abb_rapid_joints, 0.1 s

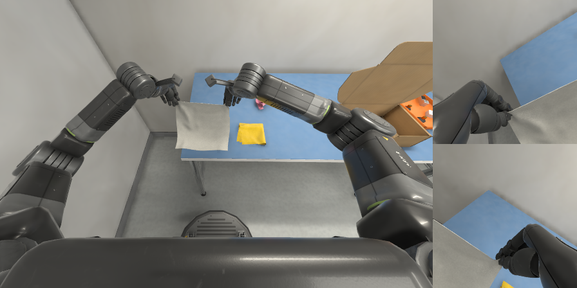R joints 74 27 -72 100 39 -79 70, 558 -45 963, 9 14 -99, 100 0 9, 0, tips 15 49 124, 23 52 126, 3 47 126, -13 47 121, -28 49 109. L joints 57 40 -48 105 40 -78 50, 560 170 964, 9 -15 -98, -100 1 -10, 0, tips 15 -51 123, 24 -55 127, 5 -43 124, -13 -47 122, -28 -49 109. Torso joints 296. Base. Head 0 54. Camera 84 1 1374, 55 0 -83, 0 -100 0
T_ROB_R: MoveAbsJ [73.7,27.4,-71.6,100.1,38.6,-78.7,70.5], vmax, fine, tool0;
T_ROB_R: g_MoveTo 0.0;
T_ROB_R: Set_thumb [14.6,48.9,123.5];
T_ROB_R: Set_index [23.1,52.5,126.4];
T_ROB_R: Set_middle [3.1,47.3,125.9];
T_ROB_R: Set_ring [-12.7,47.0,121.2];
T_ROB_R: Set_little [-27.9,49.3,109.2];
T_ROB_L: MoveAbsJ [57.2,39.8,-48.0,105.0,40.4,-78.0,50.4], vmax, fine, tool0;
T_ROB_L: g_MoveTo 0.0;
T_ROB_L: Set_thumb [15.1,-50.5,122.9];
T_ROB_L: Set_index [23.9,-54.6,127.0];
T_ROB_L: Set_middle [4.8,-43.0,123.6];
T_ROB_L: Set_ring [-12.9,-47.5,121.9];
T_ROB_L: Set_little [-27.9,-49.1,109.2];
Set_torso [295.9];
Set_base [0.0,0.0,0.0];
Set_head [0.0,54.3];

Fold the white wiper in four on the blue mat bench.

T_ROB_R: MoveAbsJ [72.4,26.3,-72.1,95.4,37.2,-75.0,68.9], vmax, fine, tool0;
T_ROB_R: g_MoveTo 0.1;
T_ROB_R: Set_thumb [20.6,87.3,99.2];
T_ROB_R: Set_index [17.3,23.6,112.0];
T_ROB_R: Set_middle [5.6,34.4,118.1];
T_ROB_R: Set_ring [-12.7,46.9,121.1];
T_ROB_R: Set_little [-27.8,49.3,109.3];
T_ROB_L: MoveAbsJ [56.5,38.2,-48.8,100.3,38.9,-74.4,48.6], vmax, fine, tool0;
T_ROB_L: Set_thumb [21.0,-86.5,99.2];
T_ROB_L: Set_index [17.5,-23.9,111.9];
T_ROB_L: Set_middle [5.0,-35.1,119.0];
T_ROB_L: Set_little [-27.8,-49.1,109.2];
Set_base [0.0,0.1,0.0];
Set_head [0.0,54.2];
